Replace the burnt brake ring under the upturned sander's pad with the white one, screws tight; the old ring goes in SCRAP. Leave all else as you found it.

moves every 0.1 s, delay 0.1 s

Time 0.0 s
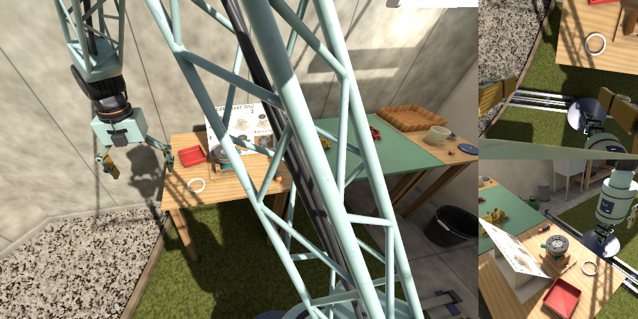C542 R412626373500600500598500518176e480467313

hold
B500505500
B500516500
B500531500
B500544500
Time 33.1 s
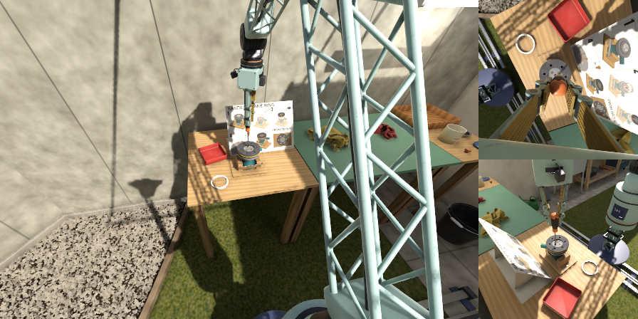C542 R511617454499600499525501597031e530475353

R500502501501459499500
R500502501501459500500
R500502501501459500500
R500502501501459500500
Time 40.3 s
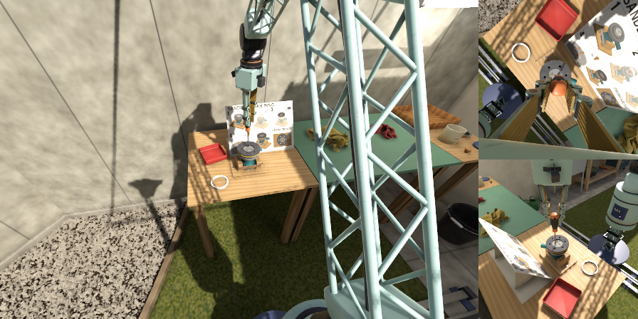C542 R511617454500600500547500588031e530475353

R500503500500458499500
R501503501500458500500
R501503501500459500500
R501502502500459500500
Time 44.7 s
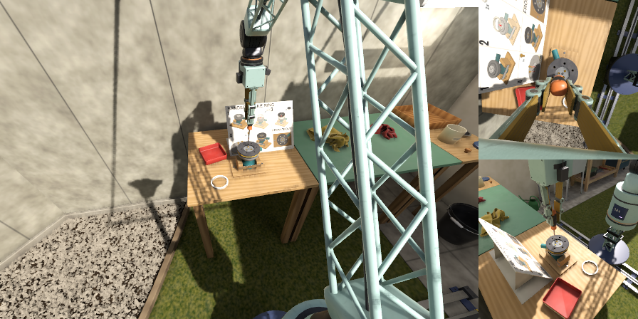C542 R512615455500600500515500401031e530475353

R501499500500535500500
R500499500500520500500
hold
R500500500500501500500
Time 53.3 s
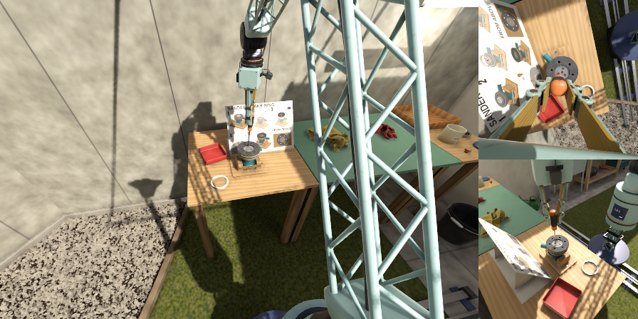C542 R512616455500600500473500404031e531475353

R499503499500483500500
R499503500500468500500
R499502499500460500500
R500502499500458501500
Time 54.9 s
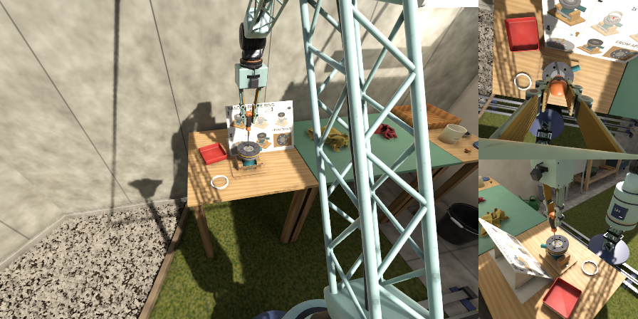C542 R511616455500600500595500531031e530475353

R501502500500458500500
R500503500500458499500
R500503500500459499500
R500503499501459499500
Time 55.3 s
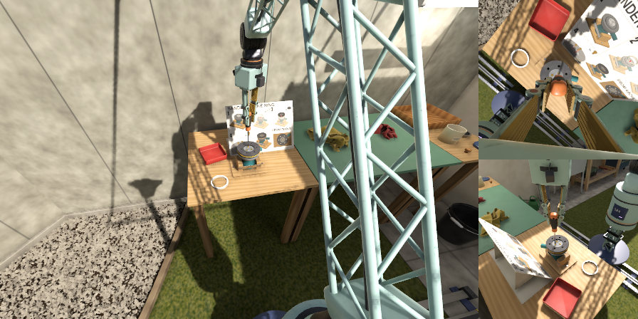C542 R511616454499600499560501580031e530475353

R500503501500458499500
R501503501500458500500
R501503500501459500500
R500503500501459500500
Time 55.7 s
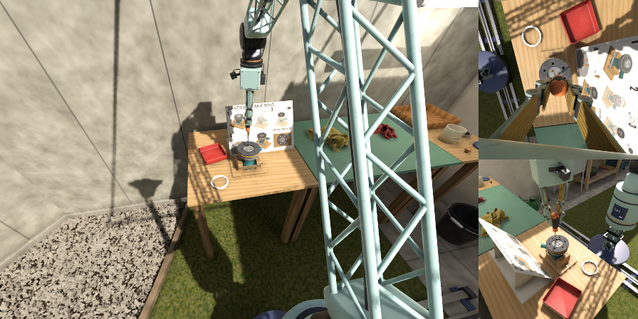C542 R512616454499600499503501600031e530475353

R499503500501458499500
R501503501501458500500
R500503500501459500500
R501503501501459501500
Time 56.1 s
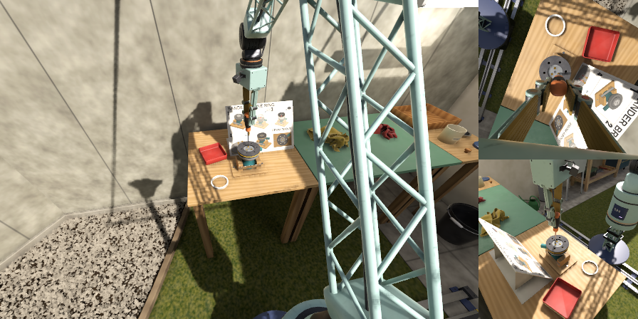C542 R512616454500600500445500583031e530475353

R499502502500458500500
R499503501501458500500
R499503499502458500500
R500501501501463501500
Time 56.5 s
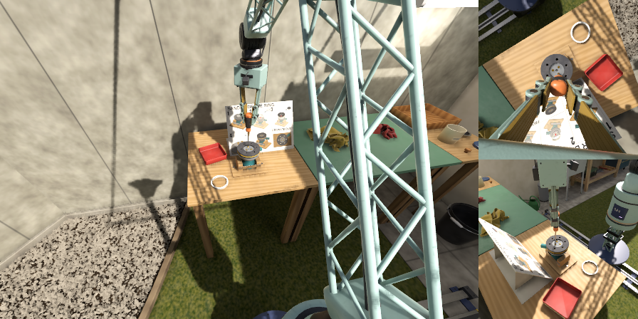C542 R512616454501600499407501537031e530475354

R500497502500477501500
R499493501500496501500
R500493498502518501500
R500496498502533500500
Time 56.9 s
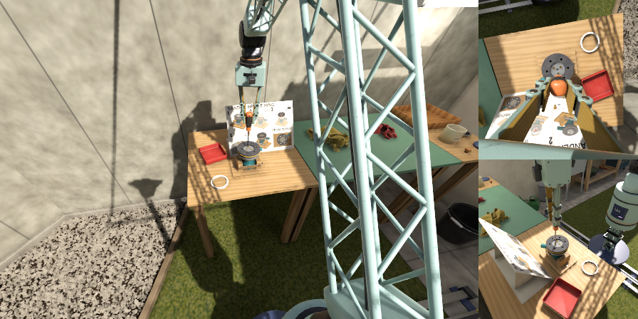C542 R511614454500600499401500515031e530475353

R500500501500540500500
R500500500499541500500
R500500499500540500500
R499499499500540500500
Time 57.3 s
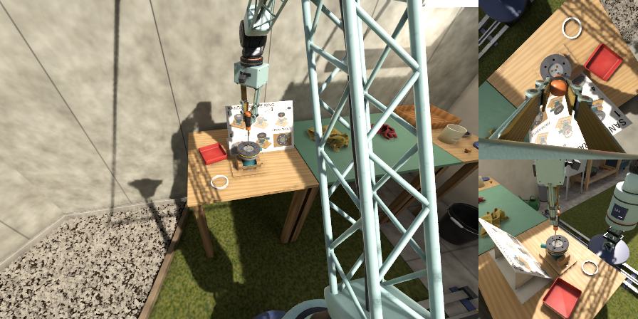C542 R512614454500600500426500567031e530474352

R499499500500541500500
R499500500500541500500
R499500499500541500500
R499499500500541500500
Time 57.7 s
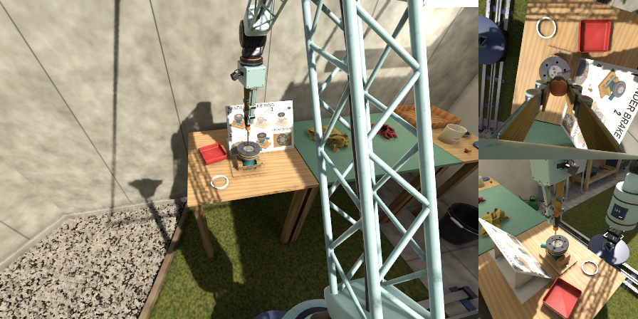C542 R511614454500600500477500597031e530474352

R500500501500541500500
R500500502499540500500
R499500501500541500500
R500500501500541500500
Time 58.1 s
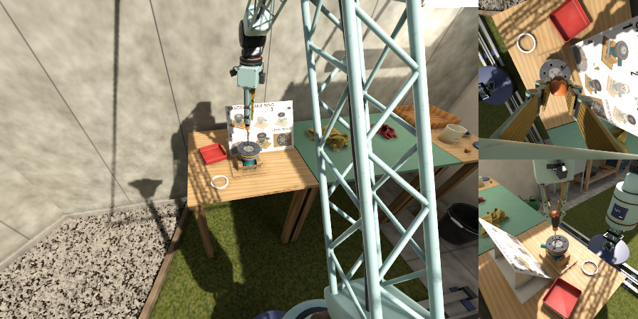C542 R511614454500600500537500593031e530474352

R500500500500541500500
R500500501500541500500
R500500501500541500500
R500499501500541500500
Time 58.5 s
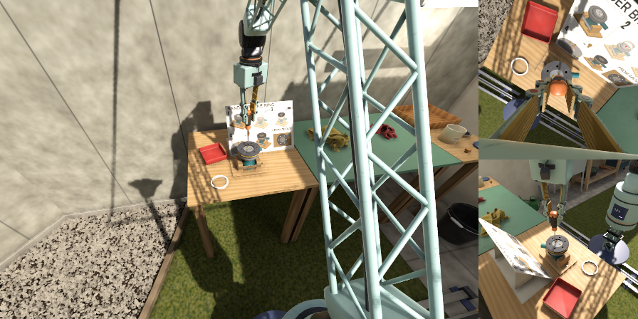C542 R511614455500600500584500554031e530474352

R500500501500541500500
R501500500500541500500
R501500500500541500500
R501500500500541500500
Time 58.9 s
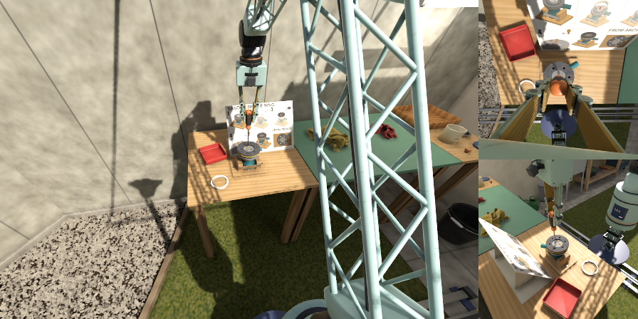C542 R511614455500600500600500496031e530475352

R500500500500541500500
R501500500500541500500
R501499500500541500500
R501499500500541500500
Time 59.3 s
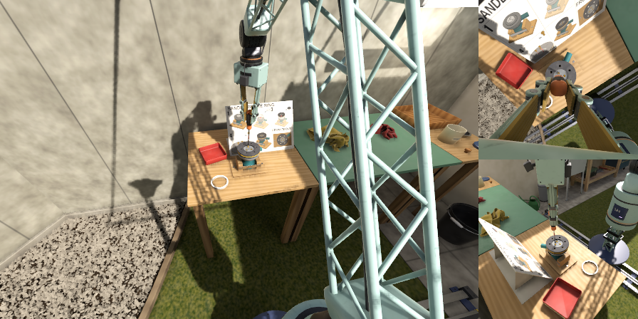C542 R512614455500600500579500439031e530475352

R501500500500541500500
R501500500500541500500
R501500500500540500500
R500500500500541500500
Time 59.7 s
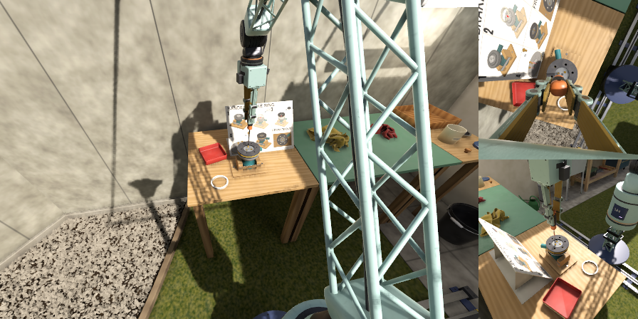C542 R512614455500600500530500405031e531474352

R500500499500541500500
R501500499500536500500
R501499500500521500500
hold
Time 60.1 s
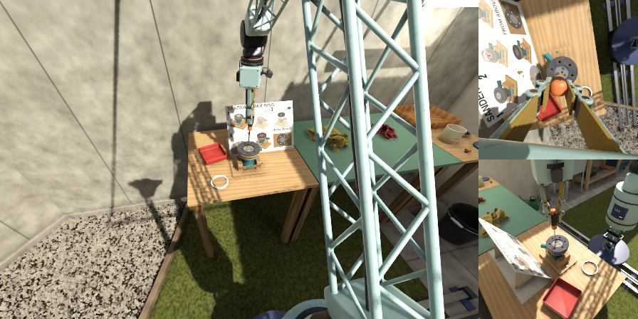C542 R512614455500600500476500403031e531474352

hold
hold
R500503500
R499506500
R499507500500501500500
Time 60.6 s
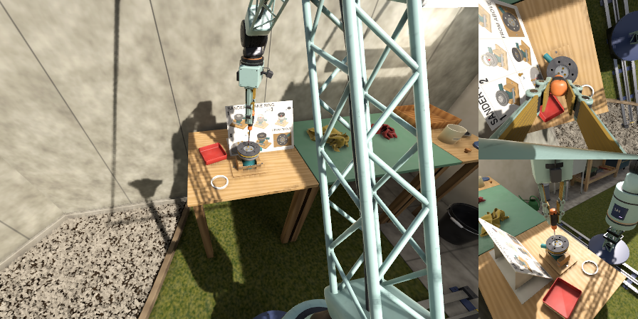C542 R512615455500600500474500403031e531475353

R500505500500498500500
R500503500500483500500
R499503500500468500500
R499503500500460500500
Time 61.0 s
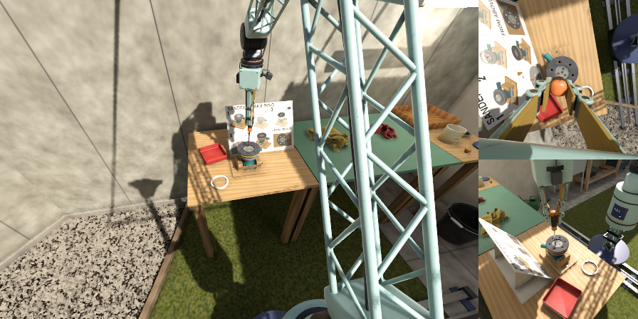C542 R512616455500600500483500401031e531475353

R499503499500458500500
R499503499500458500500
R499503499500458500500
R500503499500458500500
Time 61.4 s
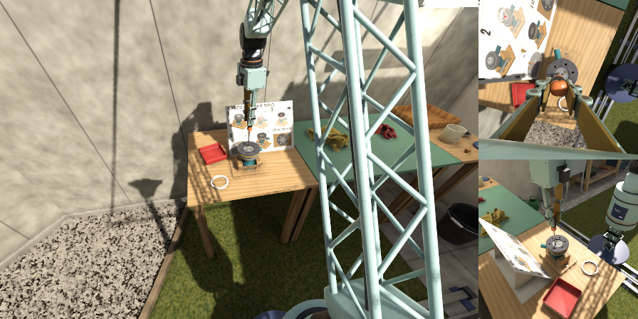C542 R512616455500600500542500409031e530475353

R500503499500459500500
R500503499500459500500
R500503500499458500500
R500503500499458500500
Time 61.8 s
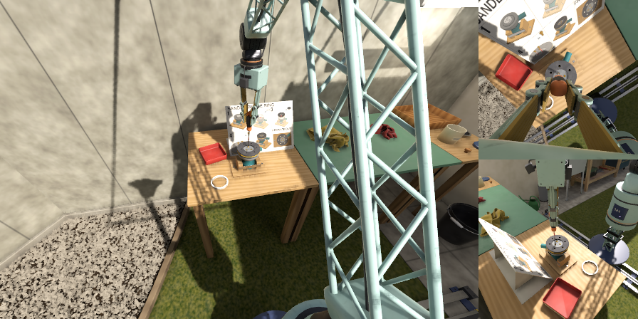C542 R512616455500600501586500449031e530475353

R501503499500458500500
R500503499500458500500
R499502499500459499500
R500502500500459499500
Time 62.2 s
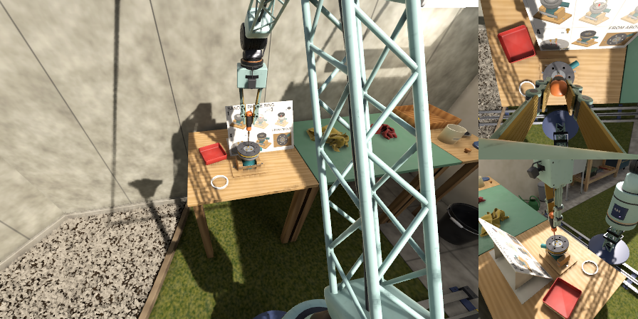C542 R512616455499600501600501509031e531475353

R501502500500458500500
R501502500500458500500
R499502500500458499500
R500502499501459499500
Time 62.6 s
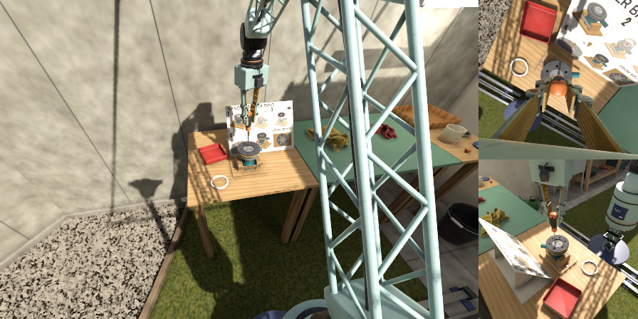C542 R512616454499600500576501564031e531475353

R501502501500459500500
R501502501500458500500
R500502501500458500500
R499502500501458499500
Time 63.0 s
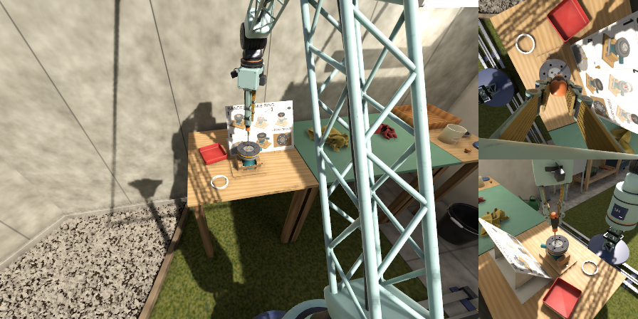C542 R512616454499600499526501597031e530475353

R500502500501459500500
R500502500501459500500
R500502500501458500500
R499502501500458500500
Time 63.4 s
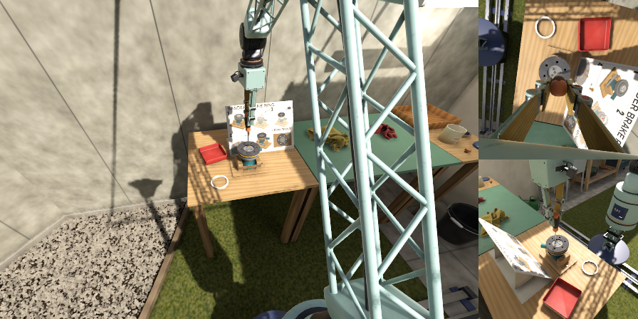C542 R512616454500600500466500594031e530475353

R499502501500458500500
R499502500501459500500
R500502500501459501500
R500502500501458501500
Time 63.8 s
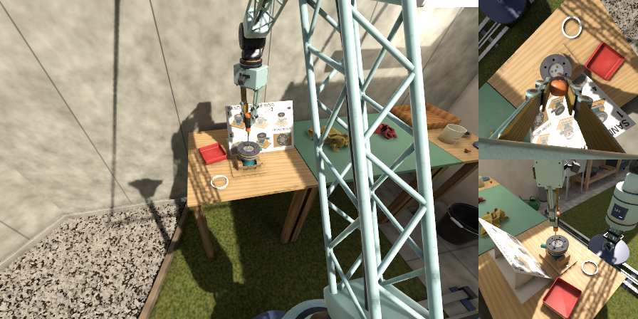C542 R511616454501600500418501557031e530475353

R500501501500462501500
R500497501500477501500
R500493501500496501500
R500493499501518501500
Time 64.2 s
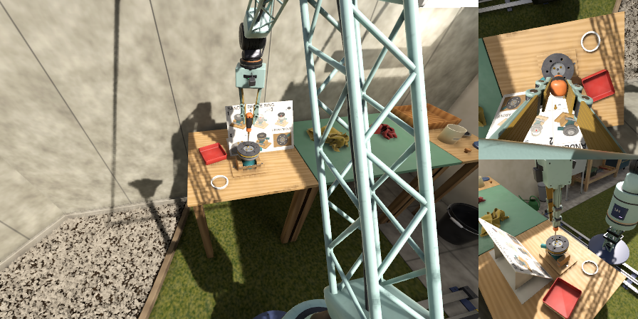C542 R512616454501600500401501510031e530475353

R499497498501534500500
R500500500500540500500
R501500500499540500500
R500499500499540500500
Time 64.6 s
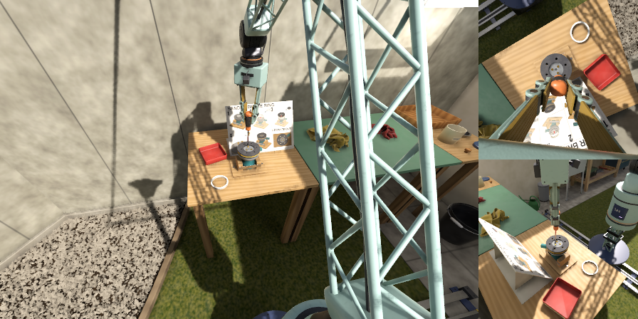C542 R512614454500600501413500549031e531474351

R499499500500541500500
R498500500500541499500
R500500499500541500500
R500500500500541500500
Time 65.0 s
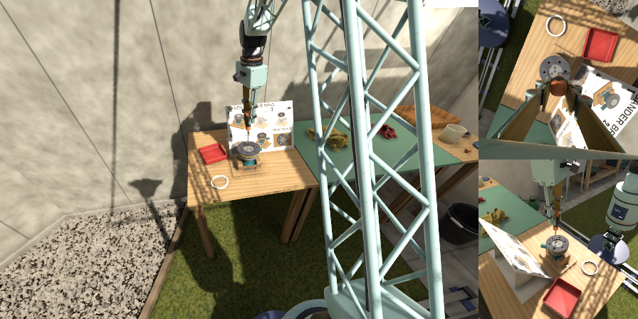C542 R511614454500600500456500590031e530474352

R500499500500541500500
R499500500500541500500
R499500500500541500500
R500500501500541500500
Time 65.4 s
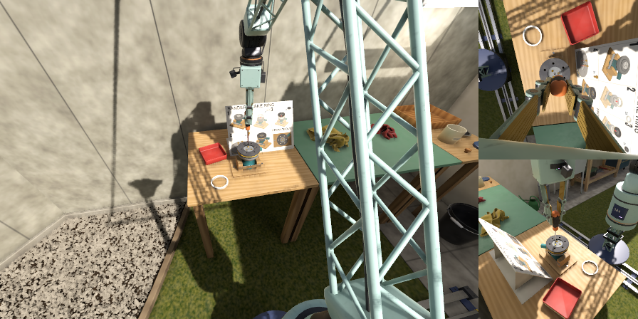C542 R511614454500600500516500599031e530474352

R500499501500540500500
R500499500500541500500
R499500500500541500500
R500500501500541500500
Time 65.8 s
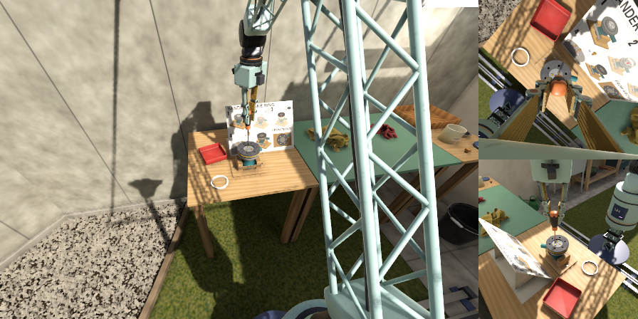C542 R511614454500600500569500572031e530474352

R500500501500541500500
R500500501500541500500
R500500501500541500500
R500500500500541500500
